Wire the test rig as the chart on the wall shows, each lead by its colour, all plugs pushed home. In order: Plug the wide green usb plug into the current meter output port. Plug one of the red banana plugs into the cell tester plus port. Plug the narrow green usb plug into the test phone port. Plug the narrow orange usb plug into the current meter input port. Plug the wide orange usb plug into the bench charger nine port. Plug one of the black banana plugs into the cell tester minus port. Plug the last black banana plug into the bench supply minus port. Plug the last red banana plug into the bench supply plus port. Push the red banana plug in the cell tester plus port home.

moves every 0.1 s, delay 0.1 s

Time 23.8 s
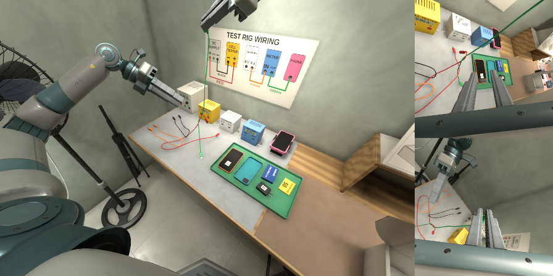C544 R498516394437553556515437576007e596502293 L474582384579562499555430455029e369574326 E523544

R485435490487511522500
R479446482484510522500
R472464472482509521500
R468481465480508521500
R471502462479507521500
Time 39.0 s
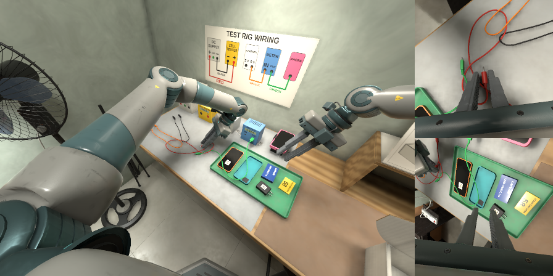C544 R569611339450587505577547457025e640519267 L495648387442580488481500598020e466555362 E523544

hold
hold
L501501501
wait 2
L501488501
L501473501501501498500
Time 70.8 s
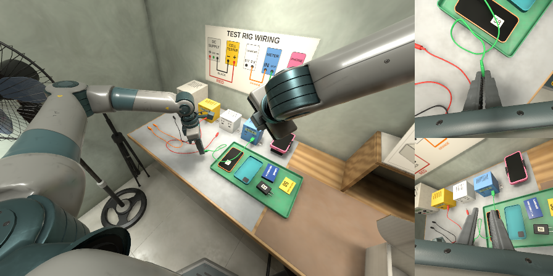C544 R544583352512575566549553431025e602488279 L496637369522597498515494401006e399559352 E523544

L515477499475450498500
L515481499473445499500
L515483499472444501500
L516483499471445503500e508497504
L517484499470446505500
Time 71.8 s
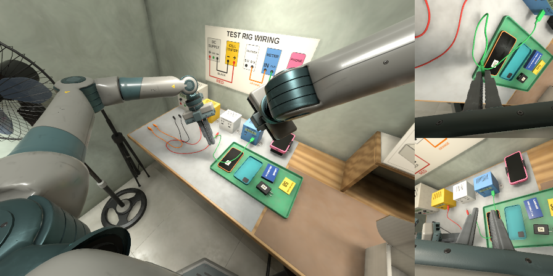C544 R544583352512574566549553431025e602488279 L507625369538587468593463509006e405558354 E523544

L521490500464451516500
R500500499 L521491501463453518500e524497509
R495507501e501515513 L521492501462454520500
R488516505e499527524 L521494502461455521500
R480529509e497545537 L521495502461457523500
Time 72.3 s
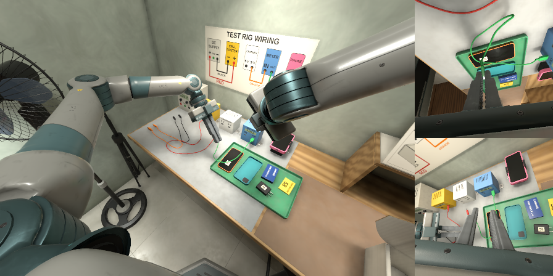C544 R543585352512575566549553431025e602489280 L515623370544577454570503572006e412558357 E523544

R473539513e491557546 L521496502460458524500
R467547516e490573552 L520496502459460526500
R464551517e488586553 L521497502459461527500
R464551517e488592548 L520498501458463529500
R466549516e486592541 L520498501460466529500
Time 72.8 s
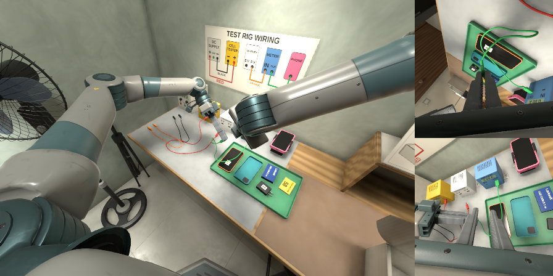C544 R532600358512575565549552431025e599509296 L522621371549564441515560578006e422558360 E523544

R471542513e488579530 L517499501464472526500
R477533509e487560521 L514499501471478522500
R485521505 L510499500481486514500
L505499499489492508500
hold
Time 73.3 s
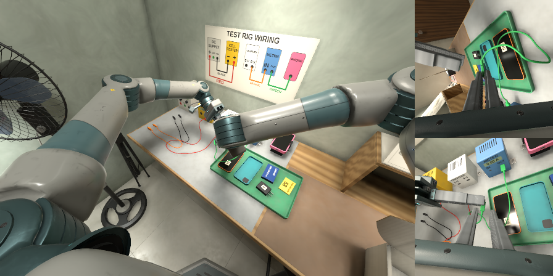C544 R522614362512575565549553431025e594536307 L528621372552553433472584546006e431560361 E523544

hold
L501499498
hold
hold
hold
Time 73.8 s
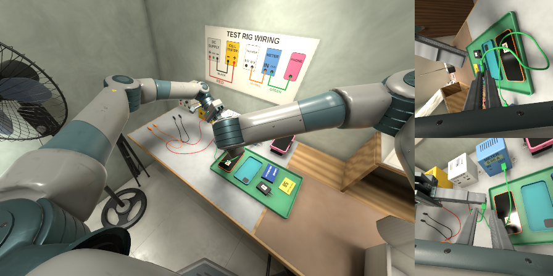C544 R522615363512575566549553431025e594538308 L528622372552552433470585543006e432561362 E523544

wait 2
R500500500
R500506504
R500512510
R501516513500501500500
R501517514
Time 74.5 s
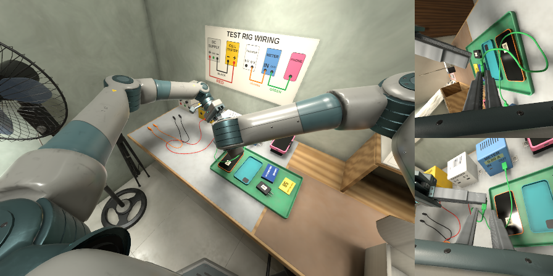C544 R522618365512575566549553431025e593540309 L528621372552552433470585543006e432561362 E523544

R502516512
R502514511
R502509507
hold
hold
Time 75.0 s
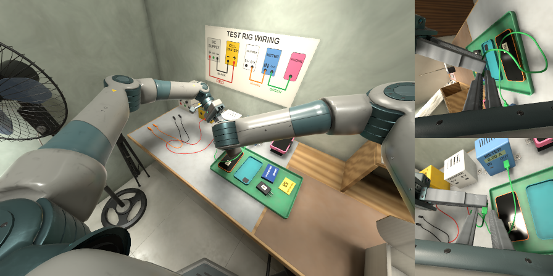C544 R522623369513575565549553430025e592545309 L528621372552552433470585543006e432561362 E523544

R500499499500500500475
R500499499
hold
hold
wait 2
L500499498500500500520
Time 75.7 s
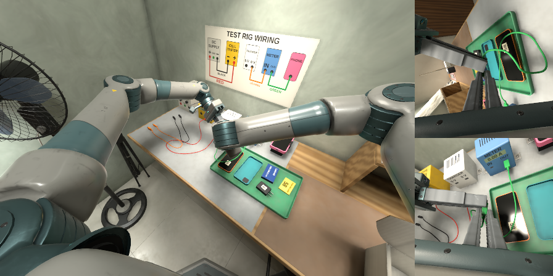C544 R522623369513575565549553430011e592545310 L528621372552552433470585543006e432561362 E523544

hold
hold
hold
L497495503
L490488511
L477482521502500500500
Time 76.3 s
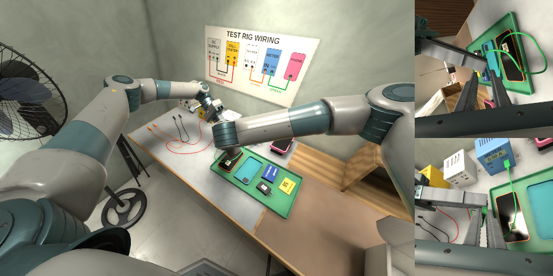C544 R522623369513575565549553430011e592545310 L527621373552552433470585543026e432560362 E523544

L462480529505501500500
R507497497499499498500e504494498 L447483531510504500500
R519495493496497495500e512487494 L436488530516508500500
R536493489493495491500e522480489 L429494528520511501500
R553492485489493488500e532475483 L425497527523514501500
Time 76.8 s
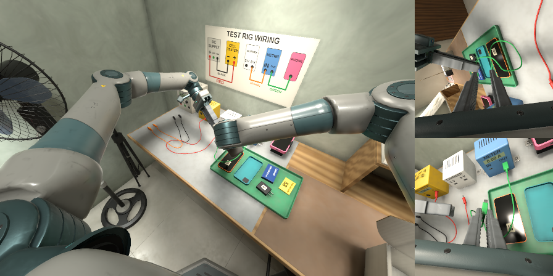C544 R525622369514576564551550430011e593543309 L511615383550559436472580553026e427556361 E523544

R565495482486492486500e538474479 L424498527524515502500
R572501480484491485500e539477477 L423498527524516502500
R573510479483490484500e539484477 L423498527524517503500
R571520479483490484500e534493480 L422497528523518504500
R567529480483490485500e528500484 L422497528523518504500
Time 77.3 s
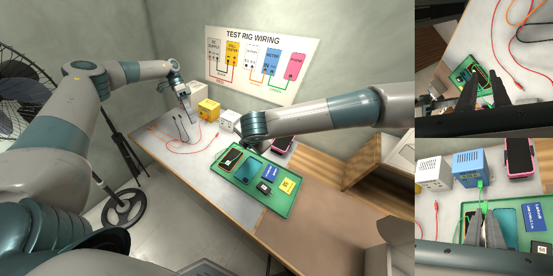C544 R552624362523583550568523430011e609533300 L479615395536579451486557581026e411547356 E523544

R561535482483490486500e522505488 L422497528522519505500
R554536487485491489500 L422497528522519505500
R545533493489494492500 L422497528521520506500
R537528502 L422496528520520507500
R530524509 L422496528520521508500e479489488
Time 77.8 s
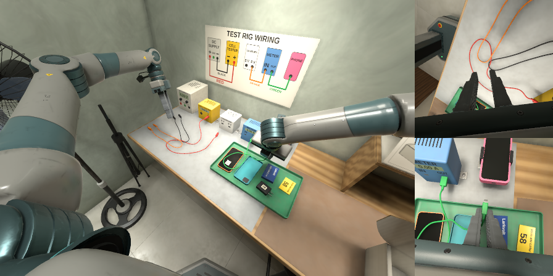C544 R572636358530588538577501436011e617536296 L450614407521592468506532595026e399543351 E523544

R522518511499499499500 L424495527518520509500
R514511509 L429496526517519509500
L439495522514517508500
L451496518511514507500
R501500499 L466497511508510505500
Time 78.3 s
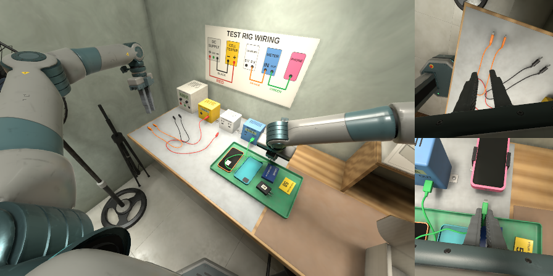C544 R577641361531588537577500436011e619540295 L426613416507598484525514596026e392540347 E523544

L481497506
hold
L497498500
hold
hold
hold
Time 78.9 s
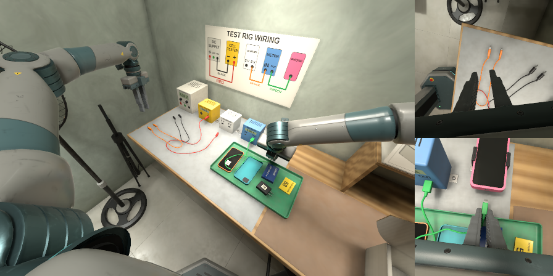C544 R577641361531588537577500436011e619540295 L419613419503599489531510594026e390540345 E523544

hold
hold
L501498498
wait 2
R504499504
R508499508
R511499511
R512499512
R511499511e499501501
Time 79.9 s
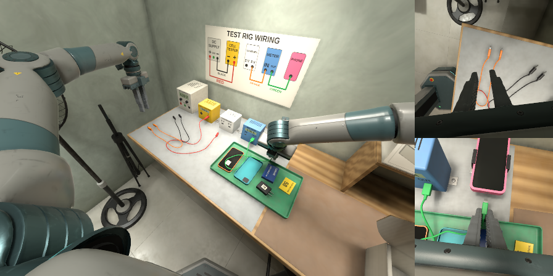C544 R579641364531588537577500436011e619541295 L419613419503599489531510595026e390540345 E523544

R509499510
R508498509
R508499509
R508499508
hold
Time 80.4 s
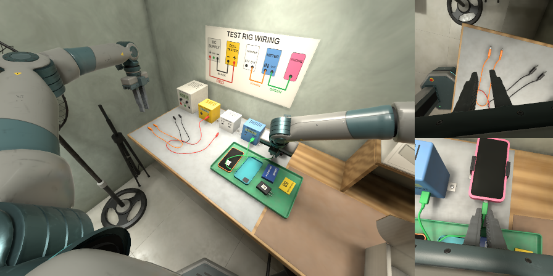C544 R582641367530588536577500436011e620541296 L419613419503599489531510595026e390540346 E523544

hold
hold
R503499502
R502499500
R500499498
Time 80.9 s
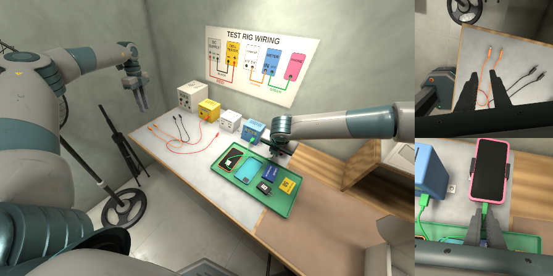C544 R582641368530588536577500436011e620541296 L419613419503599489531510595026e390540346 E523544

R500499497
R499499497
hold
hold
hold
R500499498
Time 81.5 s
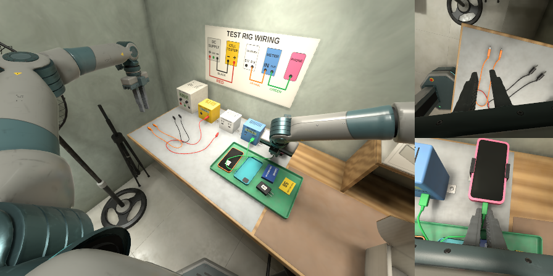C544 R582641367531588537577500436011e619541295 L419613418503599489531510595026e390540345 E523544

R501499499500500501512
hold
hold
hold
R500497498 L501500499
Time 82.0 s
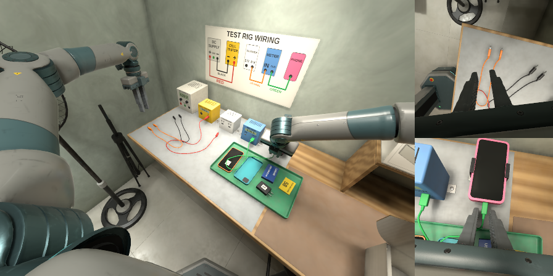C544 R582641367530588537577500436023e620541295 L419613419503599489531510595026e390540345 E523544

R496490494 L503508503503503502500
R491480488 L505517508505507504500
R482469482500501500503e495478499 L507530513509512507500
R472462477502501501500e491473500 L508540517511516509500
R458461478508501507500 L508547519512518511500
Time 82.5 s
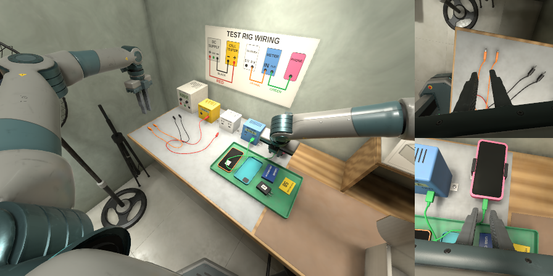C544 R578634363530588537577501436026e619535294 L420620422496600495540506592026e391542346 E523544

R446465480515501513500 L508548519512519511500
R438469482521501519500 L507543516511517511500
R434470484523501523500e509512496 L506535512509514509500
R432470484524501525500e508520499 L504522507506510506500
R431470485523500526500e505525502
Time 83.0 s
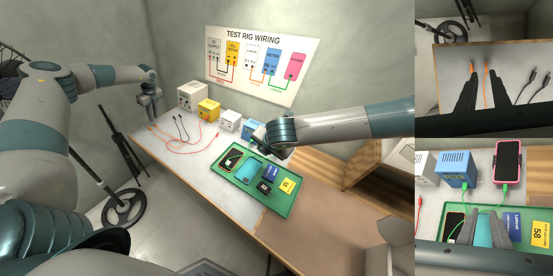C544 R558623357515582555573528438026e621533292 L423635428484598509556501583026e394546348 E523544

R433471485522499526500e504537504 L501504501
R437473485520498524500e505552505
R448477487516498521500e504561504 L501499499501500500500e504501503
R460481490513499517500e502561502 Le503498501
R475487493508500512500e503545500
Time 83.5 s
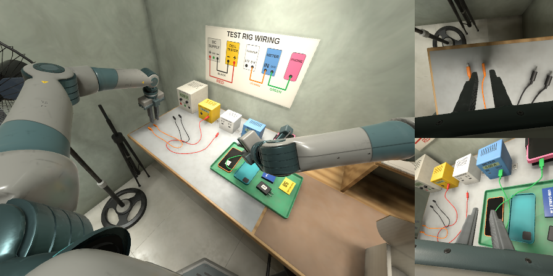C544 R533613352490565575558565452026e622552294 L423638429483598512559501581026e395548349 E523544

hold
hold
hold
R500499499501500500500
hold
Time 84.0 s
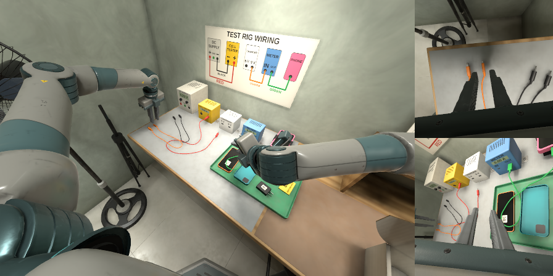C544 R529611351486561578554571454026e622559294 L423638429483598512559500581026e395547349 E523544

hold
L495506502
L490513505
L486519508500499500500
L486520509
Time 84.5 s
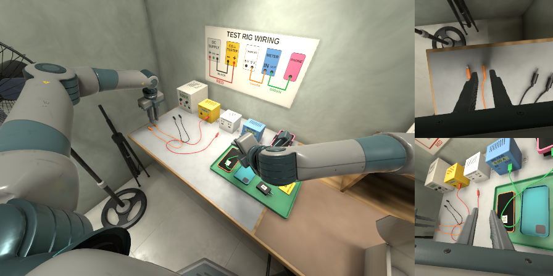C544 R529611351486561578554571455026e622559294 L421641430483598512559500581026e395549350 E523544

L488519508
L490517505
L493515503
L495514502
hold
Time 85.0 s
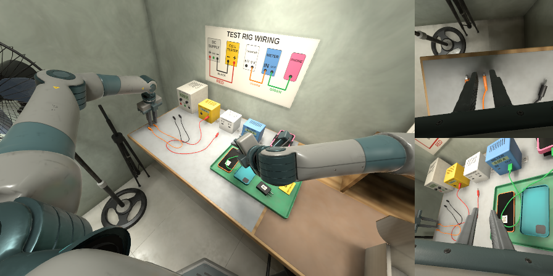C544 R529611351486561578554571455026e622559294 L417648433483598512558500581026e397553351 E523544

hold
L500501499
L500499499501500500474
hold
hold
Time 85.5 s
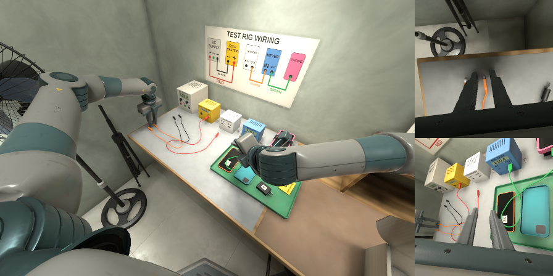C544 R529611351486561578554571455026e622559294 L417650434483598512558500581006e397554351 E523544

hold
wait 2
L501485498
L504472496
L515458490499503499500
L528453481497507497500
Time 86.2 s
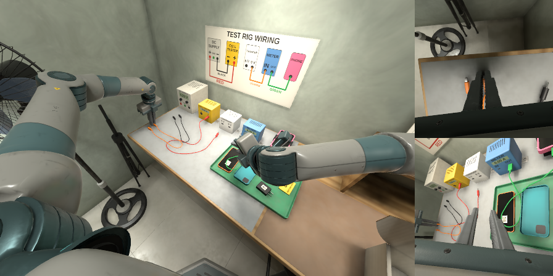C544 R529611351486561578554571455026e622559294 L417646433484598513558499581006e396551349 E523544

L545458471494515493500
L558466463491521490500
L566473458490526487500
L569477456490529485500e498495498
L571479455491531483500e499497499
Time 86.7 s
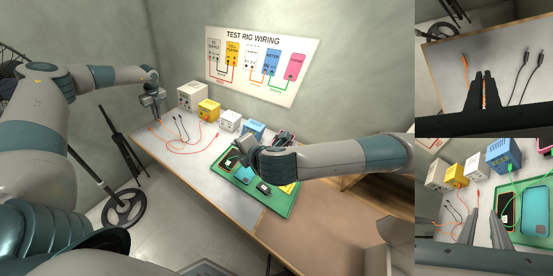C544 R529611351486561578554571455026e622559294 L432633424493599508572499569006e392546348 E523544

L572481454492531482500e500497499
L573483454494531481500
L574486454495531480500
L574488454497530480500
L574491453498530479500
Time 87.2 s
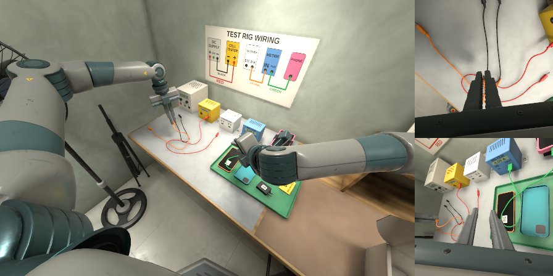C544 R529611351486561578554571455026e622559294 L462626406518598496593484533006e392546347 E523544

L574492453500529478500
L574495453501529478500e508516506
L574496454503529477500e510517507
L574497454504528477500e514518509
L574499454505527476500e514523509
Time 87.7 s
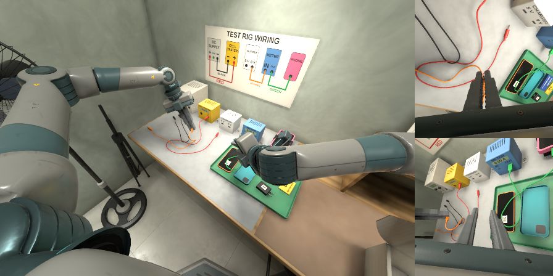C544 R529611351486561578554571455026e622559294 L486624391538591486592461500006e393550348 E523544

R499501499 L574500454506526475500e516525509
R492507502e494516504 L572501454507525475500
R485515505e487531507 L568502456508523476500
R479522507e480538510 L559502462507519478500
R477523507 L549501469506515482500
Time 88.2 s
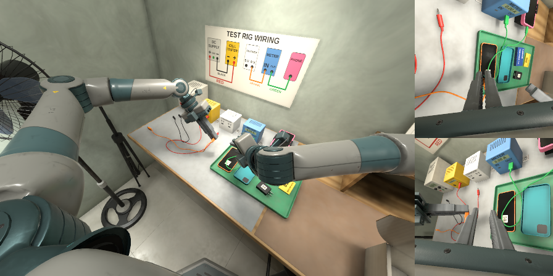C544 R527612352486561578554571455026e621562295 L513624374558578476571438467006e399557352 E523544

R483517505 L532501480504510488500
L518499488
L508499493501502497500
hold
hold
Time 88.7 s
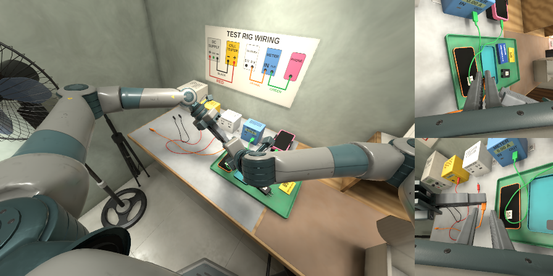C544 R521619354486561578554571455026e615571298 L525625366566570472555430455006e403564353 E523544

hold
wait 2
L500499500
L500500500
hold
R500499499
